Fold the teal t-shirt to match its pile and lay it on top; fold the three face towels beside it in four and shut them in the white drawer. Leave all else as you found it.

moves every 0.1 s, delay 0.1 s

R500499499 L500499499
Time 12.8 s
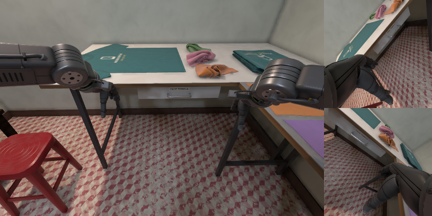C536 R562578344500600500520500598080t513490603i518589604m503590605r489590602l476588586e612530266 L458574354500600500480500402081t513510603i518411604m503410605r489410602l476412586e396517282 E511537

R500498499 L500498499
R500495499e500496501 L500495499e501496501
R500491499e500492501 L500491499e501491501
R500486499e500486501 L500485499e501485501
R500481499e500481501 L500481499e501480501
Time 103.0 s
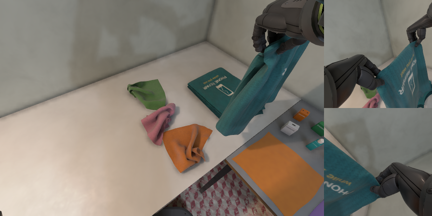C552 R596535355501595531448474581001t516527605i518543606m502540606r489538602l476574592e621530256 L554536317533587536530526408003t511473605i518457606m507458606r489459603l477460592e469489271 E500552

B544468464
B539472468
B533476472
B527480477
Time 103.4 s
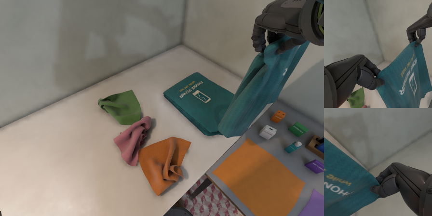C552 R595535355501595531448474581001t516527605i518543606m502540606r489538602l476574592e622530256 L554536317533587536530526408003t511473605i518457606m507458606r489459603l477460592e470489272 E500552

B521485483
B513491489
B506496495
hold
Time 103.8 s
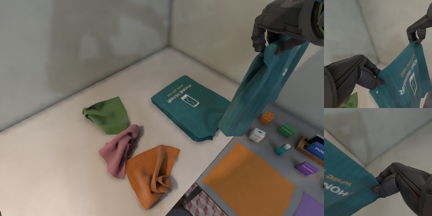C552 R595535354500595531448474581001t516527605i518543606m502540606r489538602l476574592e623530256 L554536316533588536530526408003t511473605i518457606m507458606r489459603l477460592e470488273 E500552

hold
hold
hold
hold
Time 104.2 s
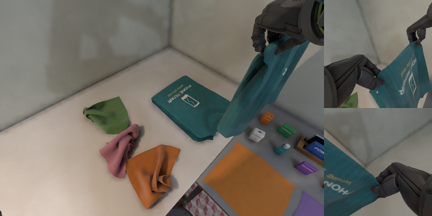C551 R596535355501595531448474581001t516527605i518543606m502540606r489538602l476574592e624530258 L554535317533587536530526408003t511473605i518457606m507458606r489459603l477460592e472489275 E500552

hold
hold
hold
L498499498
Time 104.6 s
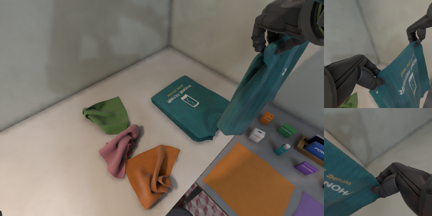C551 R596535355501595531448474581001t516527605i518543606m502540606r489538602l476574592e624530257 L554536317533587536530526408003t511473605i518457606m507458606r489459603l477460592e472489275 E500552

E499499
E488493
E468484
E453476
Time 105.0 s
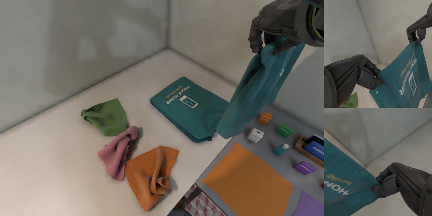C551 R593536357500595531446474580001t516527605i518543606m502540606r489538602l476574592e623530261 L552536318532587537532526409003t511473605i518457606m507458606r489459603l477460592e471489274 E499551

E456478
hold
hold
hold
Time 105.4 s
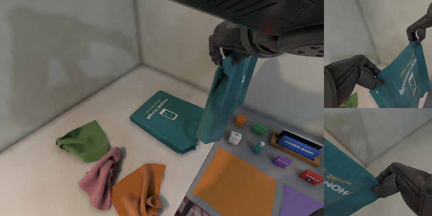C546 R570537370495595531433474570001t516527605i518543606m502540606r489538602l476574592e617531279 L537537324525587541547526416003t511473605i518457606m507458606r489459603l477460592e465491267 E489546

hold
hold
hold
hold
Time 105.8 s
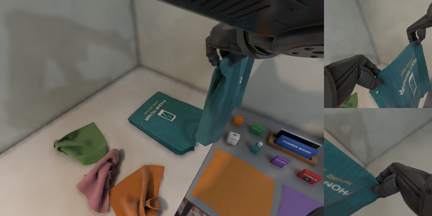C546 R569537370495595531433474569001t516527605i518543606m502540606r489538602l476574592e616531280 L536538325525587542547526416003t511473605i518457606m507458606r489459603l477460592e464491267 E488546

hold
hold
hold
hold
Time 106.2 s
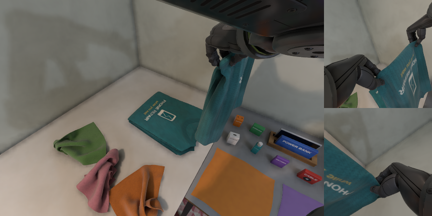C546 R569537370495595531433474569001t516527605i518543606m502540606r489538602l476574592e616531280 L536538325525587542547526416003t511473605i518457606m507458606r489459603l477460592e464491267 E488546

hold
hold
hold
hold
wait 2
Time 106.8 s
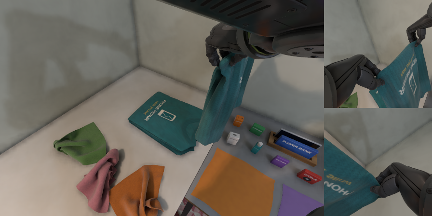C546 R569537370495595531433474569001t516527605i518543606m502540606r489538602l476574592e616531280 L536538325525587542547526416003t511473605i518457606m507458606r489459603l477460592e464491267 E488546

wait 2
R499503499e500504501 L499503498e501505501
R499511499e500512501 L499511498e501513501
R499521498e500521500 L499521498e502521501
R499528498e501527500 L499528499e502527502
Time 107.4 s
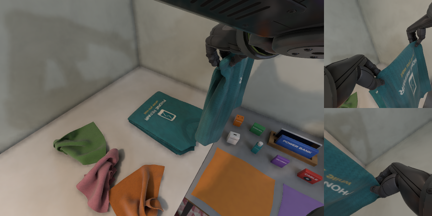C546 R569537370495595531433474569001t516527605i518543606m502540606r489538602l476574592e616532280 L536538325525587542548526416003t511473605i518457606m507458606r489459603l477460592e464491267 E488546

R499530498e501529500 L499530499e502528502
R499528499e500528500 L499528499e501528502
R499526499e500527500 L499526498e501527501
R499524498e499526501 L498524498e501527500
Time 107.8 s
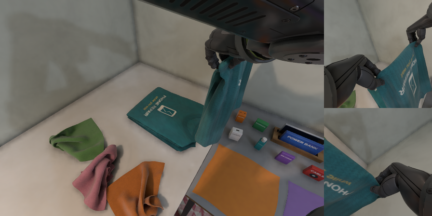C546 R569539370495595531433474569001t516527605i518543606m502540606r489538602l476574592e617532280 L536539325525587542547526416003t511473605i518457606m507458606r489459603l477460592e465491267 E488546

R499518498e498523501 L498519498e500526499
hold
hold
L499500498
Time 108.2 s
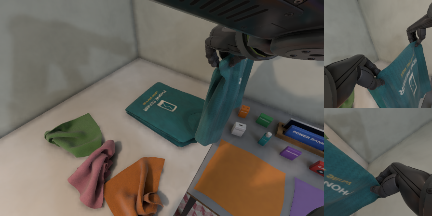C546 R569537370494595531433474569001t516527605i518543606m502540606r489538602l476574592e616531280 L536538325525587542548526416003t511473605i518457606m507458606r489459603l477460592e464491267 E488546

R499500498
hold
hold
hold
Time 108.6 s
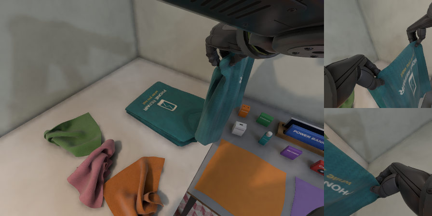C546 R569537370495595531433474569001t516527605i518543606m502540606r489538602l476574592e616531280 L536538325525587542548526416003t511473605i518457606m507458606r489459603l477460592e464491267 E488546

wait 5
R495502501 L495501500
R491505503 L490504502
R484510506501500499500 L484509506499499499500
R479513509502501498500 L479513508498499499500e484506513
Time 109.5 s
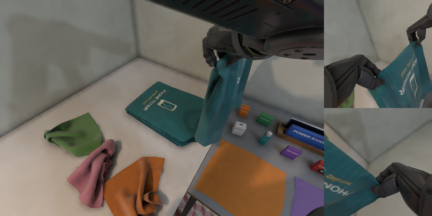C546 R568538371495595531433474569001t516527605i518543606m502540606r489538602l476574592e616531281 L535539326525587542548526416003t511473605i518457606m507458606r489459603l477460592e463491267 E488546

R477516511 L477515510498499499500e481510519
R477517511502501498500 L476516511498499499500e481511519
R478518512 L477517512498498500500
R478519511502500498500 L478519512498498500500
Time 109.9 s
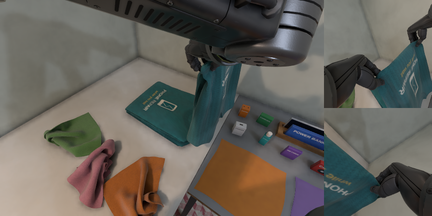C546 R561544375497595532433474570001t516527605i518543606m502540606r489538602l476574592e614530284 L528544329526588540549524416003t511473605i518457606m507458606r489459603l477460592e457493272 E488546

R479519511502500498500 L479519512498498500500e485513516
R479520511502501498500 L480520512498498499500e483517520
R479520512502501498500 L480520512498498499500e483518520
R480521512502501498500 L480521512498498499500e484518519
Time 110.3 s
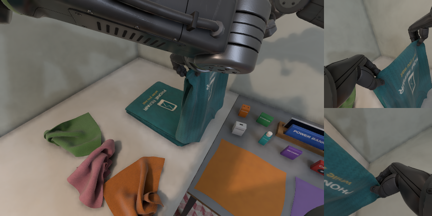C546 R554551380499594534433475570001t516527605i518543606m502540606r489538602l476574592e611529288 L521551334525589538551521417003t511473605i518457606m507458606r489459603l477460592e452497277 E488546

R481521511 L480521512498498500500e486517516
R481522511502500498500 L481522511498498500500e488514512
R481522511503501498500 L481522511498498499500e492507506
R481521511 L481522511498498499500e496502502
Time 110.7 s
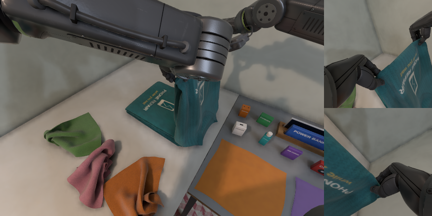C546 R548559384502593536433475569001t516527605i518543606m502540606r489538602l476574592e607528292 L515558338524590536553519417003t511473605i518457606m507458606r489459603l477460592e447502283 E488546

R481522510503501498500 L481522511498497499500e497503502
R481522510e487507516 L482522511e495507505
R481523511502501498500 L482522511498497500500e493510508
R482523511502501498500 L482522511498498500500e492511509
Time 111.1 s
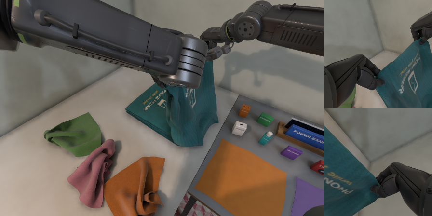C546 R542566388504592538433474569001t516527605i518543606m502540606r489538602l476574592e603528297 L509566343524590535555517419003t511473605i518457606m507458606r489459603l477460592e445503284 E488546

R482523511502501498500 L481523511498497499500e492512509
R482522510503500498500 L481523511498498499500
R481522510 L482522510498498499500
R481522510502501498500 L482522511498498499500e489518511
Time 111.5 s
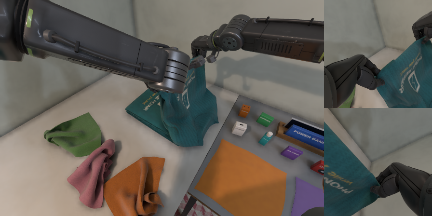C546 R536574393506591540433474569001t516527605i518543606m502540606r489538602l476574592e598530302 L503574347524591533558514420003t511473605i518457606m507458606r489459603l477460592e442507286 E488546

R481522511502501498500 L482522511498498499500e488519511
R481522511503501498500 L481522511498498499500
R481522511 L481522511498498500500
R481522511502501498500 L481522511499497500500
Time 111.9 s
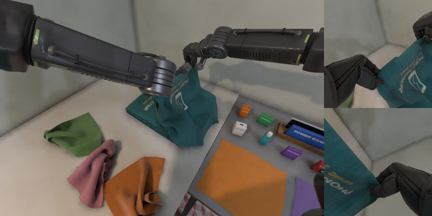C546 R530582397509590542433474569001t516527605i518543606m502540606r489538602l476574592e592532307 L497582351524592531560511421003t511473605i518457606m507458606r489459603l477460592e438512289 E488546

R482522511502501498500 L482522511499497499500
R481523510502501498500 L482523511498498499500e488521509
R481523510502501498500 L482522511498498499500e485526510
R481522511502501498500 L481522512498498499500
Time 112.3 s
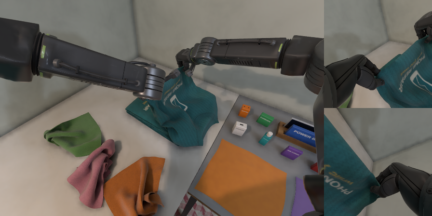C546 R524590401511589543433475570001t516527605i518543606m502540606r489538602l476574592e585536312 L491590355524592530562509422003t511473605i518457606m507458606r489459603l477460592e435518292 E488546

R481522511503500498500 L481523511
R482522511 L481522511499498499500e487524506
R482522510503500498500 L481522511498498499500e485528506
R481522510502501498500 L481522511498498499500
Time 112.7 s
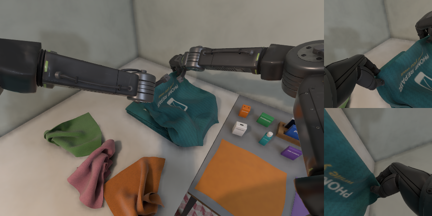C546 R518598405513588545433474569001t516527605i518543606m502540606r489538602l476574592e578541317 L485598360524593529564507423003t511473605i518457606m507458606r489459603l477460592e431526295 E488546

R481522511502501498500 L481522512498498499500
R480522511502501498500 L481522511499498499500e491524504
R481521511503501498500 L481521512499498499500e488528503
R480520511 L480521512498498499500
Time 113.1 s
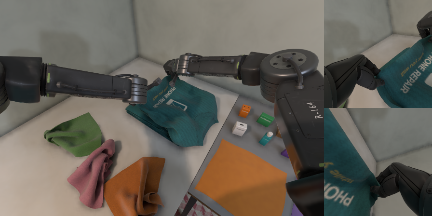C546 R512606410516587547433475569001t516527605i518543606m502540606r489538602l476574592e570547320 L479606364524593527566505425003t511473605i518457606m507458606r489459603l477460592e426534296 E488546

R480520512503501498500 L480520512498498499500
R479520512 L479520512498497499500
R479520512503501498500 L479520512498497499500
R480519511503501498500 L480519512
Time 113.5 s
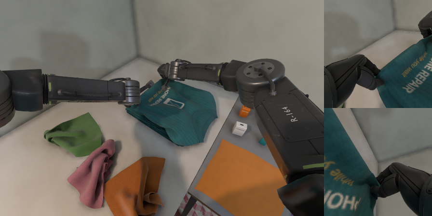C546 R505613414518585549433474569001t516527605i518543606m502540606r489538602l476574592e560554322 L472613369524594525568502426003t511473605i518458606m507458606r489459603l477460592e423542296 E488546

R483516510503501498500 L482516511499498499500
R486512507 L486512508
L491506504499499500500
R496502500
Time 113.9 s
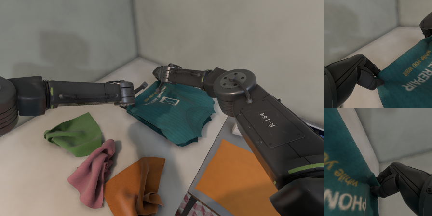C546 R500618418520584551433474569001t516527605i518543606m502540606r489538602l476574592e548561322 L467618372525594524569500428003t511473605i518457606m507458606r489459603l477460592e422546297 E488546

hold
L500500499
hold
hold
hold
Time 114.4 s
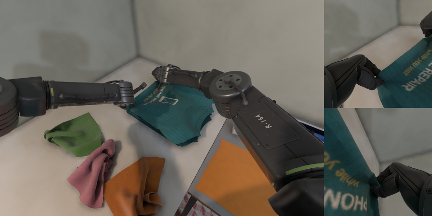C546 R499619419520584551433474569001t516527605i518543606m502540606r489538602l476574592e546562322 L466619373525594524569500428003t511473605i518457606m507458606r489459603l477460592e422547297 E488546

hold
L501500500
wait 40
R500500498
R499501499 L497501500
